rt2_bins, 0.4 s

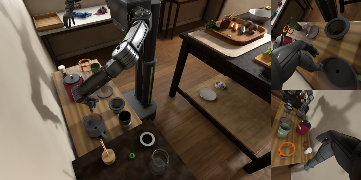R 372 -400 368, 8 12 -99, 57 81 14, 81, tips 13 -10 103, 18 89 104, 3 90 105, -11 90 102, -24 88 86. L 497 329 155, 12 21 -97, 49 84 24, 30, tips 13 -18 104, 20 -61 105, 5 -60 105, -8 -34 56, -18 -33 50. Base. Camera 547 915 887, -35 -58 -73, -86 51 0

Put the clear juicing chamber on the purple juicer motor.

0 128 128 128 128 128 128 0 128 128 128 128 128 128 128 128 128 128 128 128 128 128 128 128 128 93 129 128 128 159 128 128 128 128 128 128 128 128 128 128 128 128 128 128 128 128 128 128
